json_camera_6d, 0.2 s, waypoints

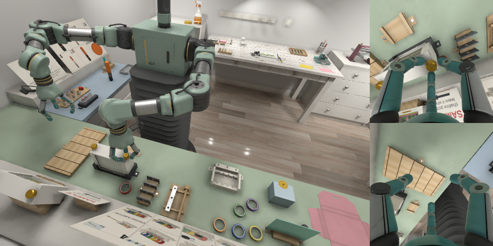R -585 -53 810, -8 75 66, 30 -61 73, 85, tips 0 -51 147, 44 25 147, -43 25 146. L -244 133 719, -6 73 68, 97 20 -12, 33, tips 0 24 147, 21 -12 147, -21 -12 146. Base. Camera 742, 6 -73 -68
{"right": {"position": [-0.585, -0.053, 0.810], "rotation": [-0.951, -0.255, 0.174, 0.298, -0.612, 0.733], "gripper": 0.085, "thumb": [0.000, -0.051, 0.147], "index": [0.044, 0.025, 0.147], "middle": [-0.043, 0.025, 0.146]}, "left": {"position": [-0.244, 0.133, 0.719], "rotation": [0.223, -0.658, 0.720, 0.973, 0.198, -0.120], "gripper": 0.033, "thumb": [0.000, 0.024, 0.147], "index": [0.021, -0.012, 0.147], "middle": [-0.021, -0.012, 0.146]}, "base": [0.000, 0.000, 0.000]}

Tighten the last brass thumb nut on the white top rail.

{"right": {"position": [-0.585, -0.053, 0.810], "rotation": [-0.951, -0.256, 0.173, 0.298, -0.608, 0.736], "gripper": 0.085, "thumb": [0.000, -0.051, 0.147], "index": [0.043, 0.025, 0.146], "middle": [-0.043, 0.025, 0.146]}, "left": {"position": [-0.244, 0.133, 0.719], "rotation": [-0.449, -0.633, 0.631, 0.891, -0.268, 0.366], "gripper": 0.032, "thumb": [0.000, 0.024, 0.147], "index": [0.021, -0.012, 0.147], "middle": [-0.021, -0.012, 0.146]}, "base": [0.000, -0.001, 0.000]}
